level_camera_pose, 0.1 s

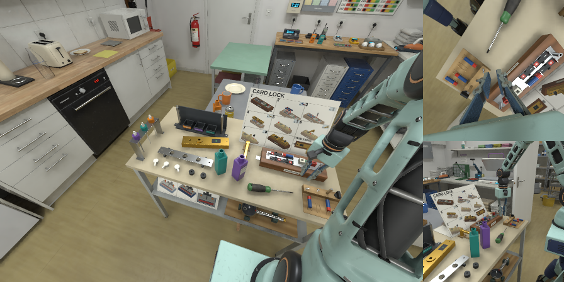R 402 579 352, 0 100 0, -61 -1 79, 19. Base. Camera 682, 0 73 68, 100 0 0
R601645338500600500439499579019 B500500500

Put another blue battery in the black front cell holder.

R603646325499600500413499550019
